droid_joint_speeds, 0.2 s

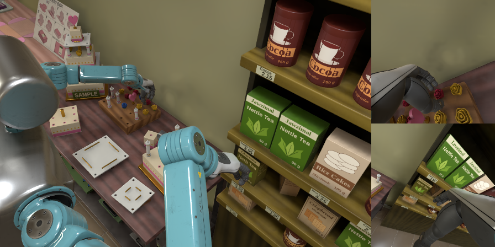R joints 126 76 -75 128 84 -97 59, 449 -330 397, 0 0 -100, 98 -18 0, 96, tips 15 -12 123, 21 106 124, 4 106 125. L joints 75 45 -70 71 38 -63 64, 674 387 77, 0 0 -100, -87 -49 0, 34, tips 15 -22 124, 24 -72 125, 6 -71 125. Torso joints 187. Base. Camera 112 -629 1007, 45 58 -68, 81 -59 3

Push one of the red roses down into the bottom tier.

[0.00, 0.00, 0.00, 0.00, 0.00, 0.00, 0.00, 0.00, 0.000, 0.000, 0.000, 0.000, 0.000, 0.000, 0.000, 0.000, 0.000, -0.07, -0.06, -0.01, -0.12, -0.05, 0.11, 0.01, 0.65, 0.000, 0.000, 0.000, 0.000, 0.000, 0.000, 0.000, 0.000, 0.000, 0.000, 0.000, 0.000, 0.00]
